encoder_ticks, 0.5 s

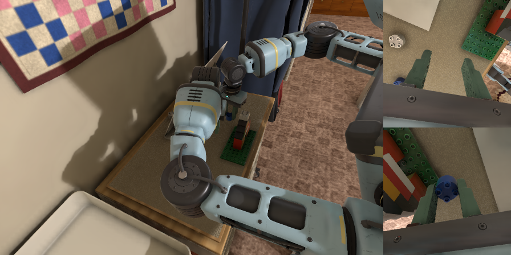R joints 121 19 -104 78 96 -78 -33, 574 -90 91, 0 0 -100, 100 3 0, 31. L joints 110 23 -76 87 83 -95 -1, 553 79 154, 3 -8 -100, -90 -43 1, 46. Torso joints 394. Base. Camera 224 495 668, 51 -51 -69, -75 -66 -7
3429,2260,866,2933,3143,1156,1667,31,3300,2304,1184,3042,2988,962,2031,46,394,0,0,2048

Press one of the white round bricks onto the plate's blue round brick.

3431,2103,849,2970,3138,1191,2007,0,3232,2324,1179,2823,2942,1091,1858,46,394,0,0,2048
